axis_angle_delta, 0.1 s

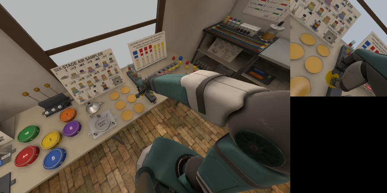R 336 408 148, 1 0 -100, 58 81 1, 8, tips 15 36 124, 24 58 125, 6 59 125. Base. Head 28 57. Camera 2 205 687, 49 26 -84, 46 -89 0

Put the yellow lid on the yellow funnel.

position: -2.9 2.6 3.5; rotation: -0.03 0.06 1.00 4.1; gripper: 0.0; thumb: 0.1 1.0 -0.3; index: -0.1 -0.4 -0.1; middle: 0.0 -0.5 -0.2
base: 0.0 0.0 0.0
